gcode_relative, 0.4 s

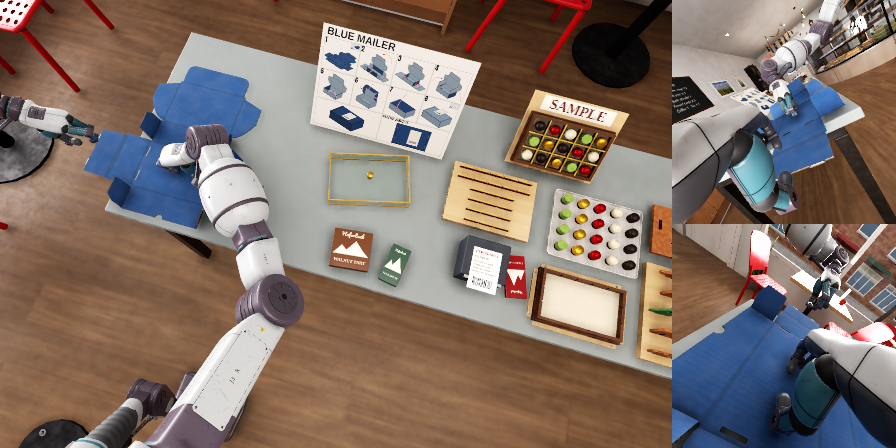R 735 129 799, -1 1 -100, -2 100 1, 22, tips 24 29 131, 25 89 133, 9 54 89. L 734 429 833, 9 -40 -91, -19 89 -41, 26, tips 24 -26 133, 25 -90 135, 9 -55 93. Base. Camera 377 -411 1936, 29 6 -96, 29 -96 2

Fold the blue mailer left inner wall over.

T1 G91 G1 X0.0 Y0.0 Z0.0 A0.0 B0.0 C0.0 S24.8
T2 G91 G1 X-1.9 Y1.6 Z-10.2 A-0.3 B0.2 C-1.4 S24.8
